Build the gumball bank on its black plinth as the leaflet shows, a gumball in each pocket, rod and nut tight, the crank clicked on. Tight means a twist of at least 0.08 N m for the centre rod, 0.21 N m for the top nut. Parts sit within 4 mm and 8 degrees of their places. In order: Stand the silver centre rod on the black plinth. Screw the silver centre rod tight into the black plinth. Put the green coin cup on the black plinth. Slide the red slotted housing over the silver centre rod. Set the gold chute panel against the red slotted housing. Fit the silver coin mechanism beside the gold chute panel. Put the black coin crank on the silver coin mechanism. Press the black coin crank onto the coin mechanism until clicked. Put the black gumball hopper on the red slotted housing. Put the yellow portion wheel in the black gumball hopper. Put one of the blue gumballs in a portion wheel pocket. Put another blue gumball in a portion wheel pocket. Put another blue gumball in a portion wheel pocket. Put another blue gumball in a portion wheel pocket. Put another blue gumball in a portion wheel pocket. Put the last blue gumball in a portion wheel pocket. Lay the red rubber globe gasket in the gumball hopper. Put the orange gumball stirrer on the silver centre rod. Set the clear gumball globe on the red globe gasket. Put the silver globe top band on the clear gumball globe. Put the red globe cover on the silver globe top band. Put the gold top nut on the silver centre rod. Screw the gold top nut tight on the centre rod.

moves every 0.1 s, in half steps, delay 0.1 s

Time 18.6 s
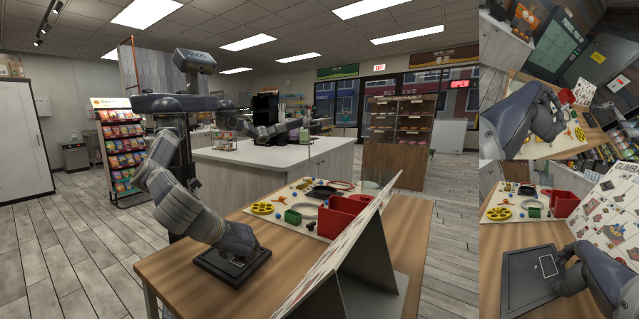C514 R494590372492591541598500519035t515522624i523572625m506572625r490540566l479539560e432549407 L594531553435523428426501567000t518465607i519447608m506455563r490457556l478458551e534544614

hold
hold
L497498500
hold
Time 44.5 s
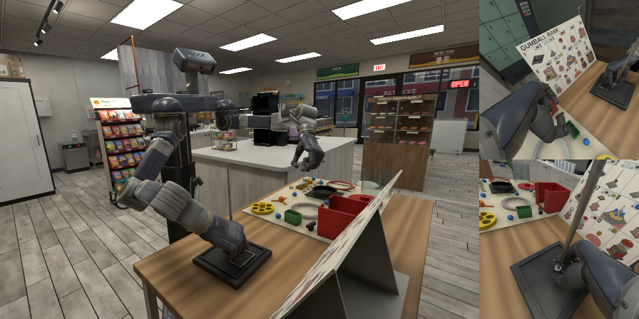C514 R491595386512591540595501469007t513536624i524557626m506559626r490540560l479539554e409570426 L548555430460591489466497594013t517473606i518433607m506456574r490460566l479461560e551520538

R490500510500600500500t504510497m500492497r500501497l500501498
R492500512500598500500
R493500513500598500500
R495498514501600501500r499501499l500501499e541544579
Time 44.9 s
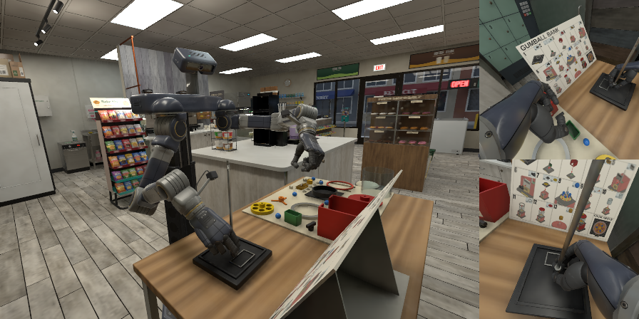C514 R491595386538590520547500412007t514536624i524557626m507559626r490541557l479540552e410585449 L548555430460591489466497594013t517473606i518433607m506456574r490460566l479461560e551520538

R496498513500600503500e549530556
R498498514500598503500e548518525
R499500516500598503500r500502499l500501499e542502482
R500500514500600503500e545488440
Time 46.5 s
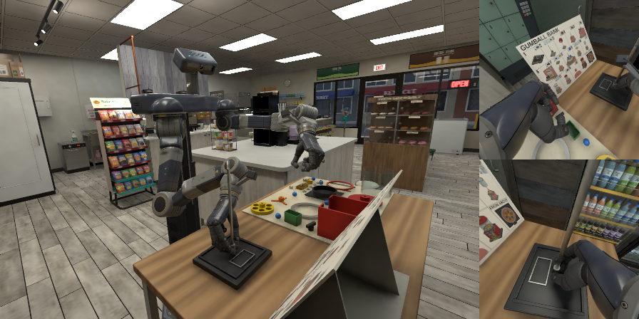C514 R491595387530590469426501432010t516534625i525559627m506558626r490543556l478542551e430586443 L548555430460591489466497594013t517473606i518433607m506456574r490460566l479461560e551520538

R497500503501468501500t500497500i499503500m500505500
R494502500501442501500t500494500i500507499m500506500r500499501l500499501
R494502497501418501500i500508499m500505500r500499502e446520564
R496500496500402500500i500504499r500498506l501498505
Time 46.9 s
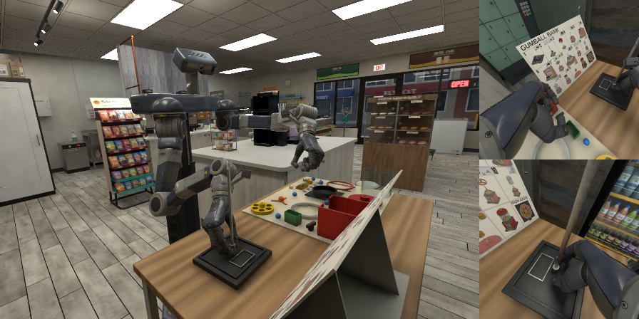C514 R490595387539591484459502409022t515529625i524566626m506565625r490542557l478541552e421589452 L548555430460591489466497594013t517473606i518433607m506456574r490460566l479461560e551520538

R498498493499398499500t500499499i499500499r500499504l501499503e456502530
R500498492499398499500l501499505
R500500492499398499500i500499500r500498503l500499504
R501498493499400499500r500498503l500499504
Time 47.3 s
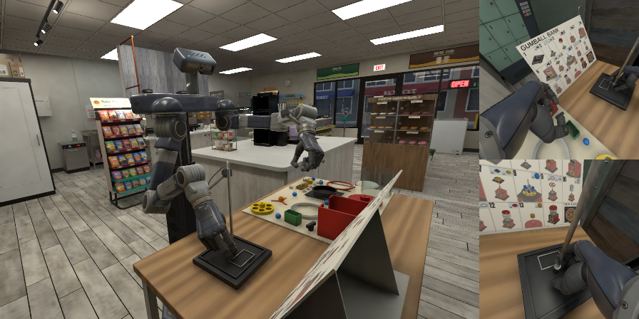C514 R490596387539591516534502406023t515528624i523566625m506566625r490540562l478539557e411587451 L548555430460591489466497594013t517473606i518433607m506456574r490460566l479461560e551520538

R501498493500398500500r500499503
R504500496500392500500
R507500496501390499500r500501501
R510498498501390499500r500501501e541414385
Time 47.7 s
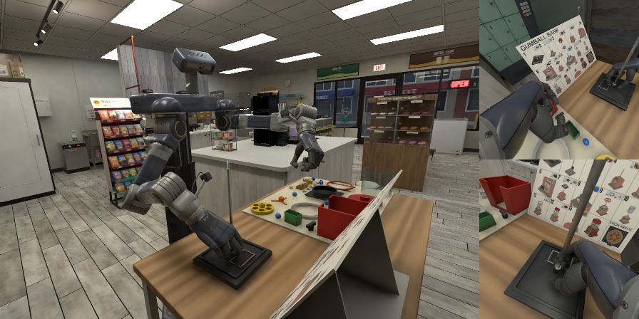C514 R490595386516591539591502458022t515528624i524566626m506563624r490539565l478539559e407572429 L548555430460591489466497594013t517473606i518433607m506456574r490460566l479461560e551520538

R511498500501388499500m500504502r500501501e571410394
R511498502501388499500e601410409
R512498505501390499500m500505502r500500501e626410429
R512500508500390500500m500506502e647410454
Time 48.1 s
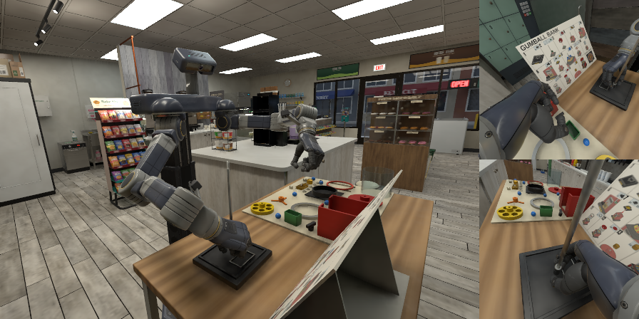C514 R491595385482590539592501540022t515528624i524566626m506564625r490540566l478539559e427553409 L548555430460591489466497594013t517473606i518433607m506456574r490460566l479461560e551520538

R509496508500416500500e624430479
R504494507500460500500
Rm500499500
hold
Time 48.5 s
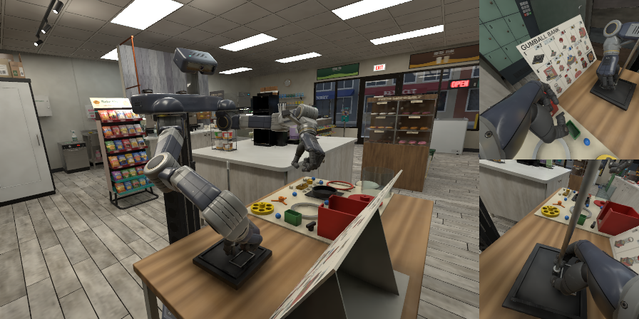C514 R492595386469590530570500572024t515528624i524566626m506568626r490540566l478539559e443544407 L548555430460591489466497594013t517473606i518433607m506456574r490460566l479461560e551520538

Rm500498499
hold
hold
R502498504
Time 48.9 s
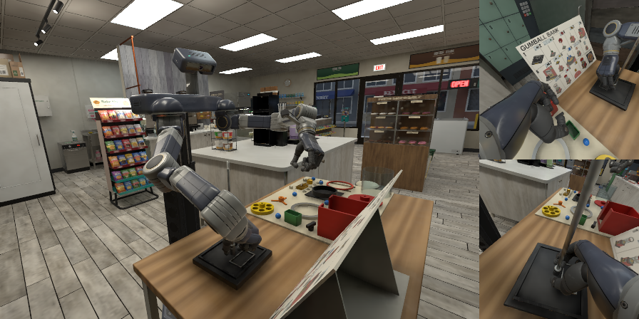C514 R492595386469590530570501572023t515528624i524566626m506566625r490540566l478539559e443544407 L548555430460591489466497594013t517473606i518433607m506456574r490460566l479461560e551520538

hold
hold
R496496504500500497500t500503500i500495500m500496500
R496496504500502497500i500494500m500495500
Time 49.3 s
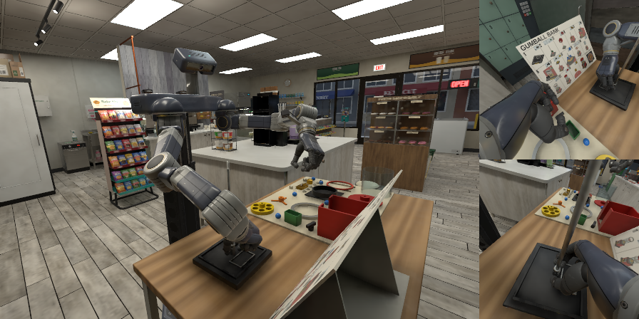C514 R492595386469590530570500572022t515528624i524565626m506565625r490540566l478539559e442545407 L548555430460591489466497594013t517473606i518433607m506456574r490460566l479461560e551520538

R497496503499504499500t500503500i500494500m500495500
R497498503499506499500t499503500i500494499m500495500
R499498504500508500500t499503500i500494499m500495500
R497498503500514500500t500503500i500495500m500498500
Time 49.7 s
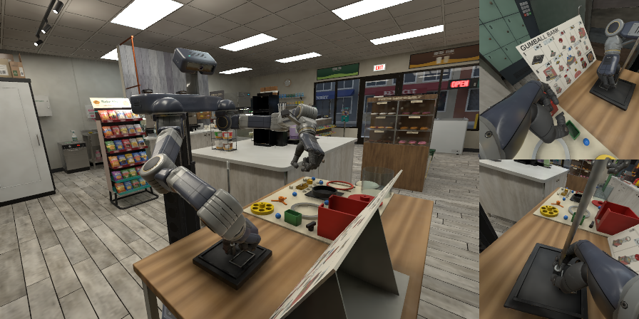C514 R492595386471591531573500569011t515532624i524558625m506559625r490540566l478539559e440546407 L548555430460591489466497594013t517473606i518433607m506456574r490460566l479461560e551520538

R496498502500528500500t500504500i500501500m500501500
R494498500500542500500t500503499i499499499m500498499
R493500502500558500500t501506498i499497498m500495498r500500498l501501498
R493500502500572500500t502509497i498493498m500493497r500500497e412554533
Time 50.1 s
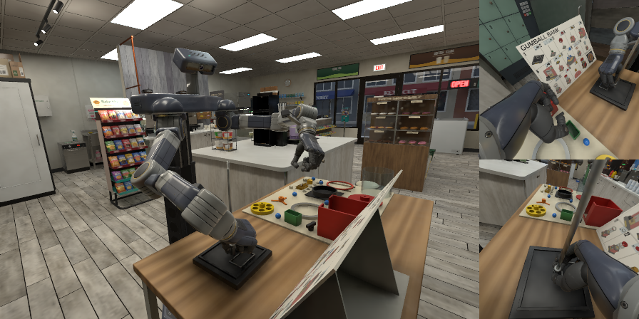C514 R491595386482591538590500543009t514534624i524558625m506559625r490540566l478539559e428553409 L548555430460591489466497594013t517473606i518433607m506456574r490460566l479461560e551520538

R490498502500586500500t502507498i499494498m500495498r500500497l501501497
R489498503499594501500t502508498m499495498r500500497
R487500505499598501500r500500497l500500498
R488500508500600500500m500494498r500500497l500500498e442570594
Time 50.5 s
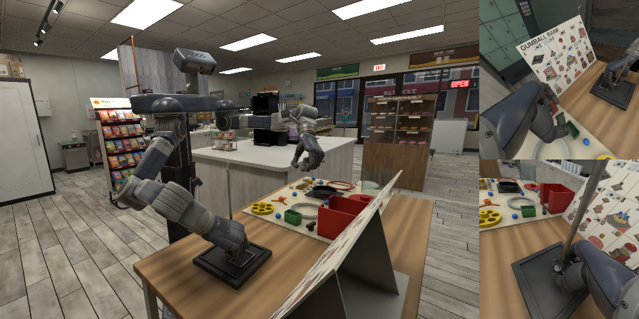C514 R491595386510591540597501475008t515535624i524557625m506559625r490540562l479540556e409569424 L548555430460591489466497594013t517473606i518433607m506456574r490460566l479461560e551520538

R489500509500600500500i498494498r500500497l500500498
R490500510499598501500
R492500512499598501500t501506498m499493497r500501497l500501498
R495500512500596500500
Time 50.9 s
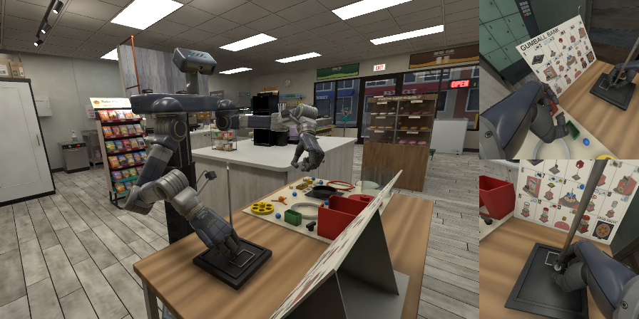C514 R490595386535591522553500415008t515536623i524558626m507560626r490540559l479540553e406583446 L548555430460591489466497594013t517473606i518433607m506456574r490460566l479461560e551520538

R496498513500594500500i498492497l500501498
R496498513500594503500r499501499e551524536
R498500514500596503500l500501499e545508498
R498500514500598503500r500501499e547494459
